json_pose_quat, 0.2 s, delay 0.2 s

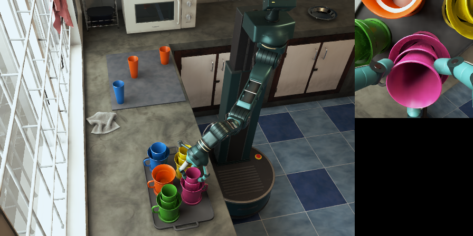R 504 -470 175, 4 -16 -99, -20 97 -16, 57, tips 0 -36 152, 32 18 153, -32 19 152. Base. Camera 1371 -740 1375, -70 16 -69, 21 98 1
{"arm": {"position": [0.504, -0.470, 0.175], "rotation": [0.013, -0.100, 0.992, -0.080], "gripper": 0.057, "thumb": [0.000, -0.036, 0.152], "index": [0.032, 0.018, 0.153], "middle": [-0.032, 0.019, 0.152]}, "base": [0.000, 0.000, 0.000]}

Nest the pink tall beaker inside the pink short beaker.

{"arm": {"position": [0.504, -0.470, 0.177], "gripper": 0.063, "thumb": [0.000, -0.040, 0.152], "index": [0.035, 0.020, 0.153], "middle": [-0.035, 0.020, 0.152]}}
